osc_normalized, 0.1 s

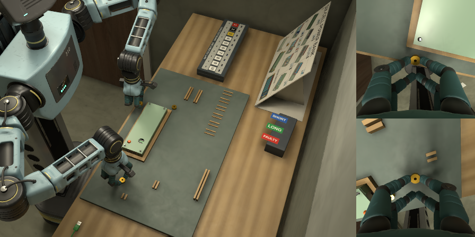R 363 -232 45, 0 0 -100, -44 -90 -1, 13, tips 19 -15 130, 19 14 131, -19 6 127, -19 -6 127. L 315 97 39, -1 0 -100, 8 -100 0, 14, tips 19 14 130, 19 -16 131, -19 -6 127, -19 7 127. Base. Camera 716 -782 1199, -15 58 -80, 97 25 0

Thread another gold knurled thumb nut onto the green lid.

[0.007, 0.021, 0.053, 0.000, -0.003, 0.248, 1.00, 0.000, 0.000, 0.000, 0.000, 0.000, 0.000, 0.000, 0.000, 0.000, 0.000, 0.000, 0.000, 0.022, -0.018, 0.064, -0.001, -0.002, 0.204, 1.00, 0.000, 0.000, 0.000, 0.000, 0.000, 0.000, 0.000, 0.000, 0.000, 0.000, 0.000, 0.000, 0.000, 0.000, 0.000]
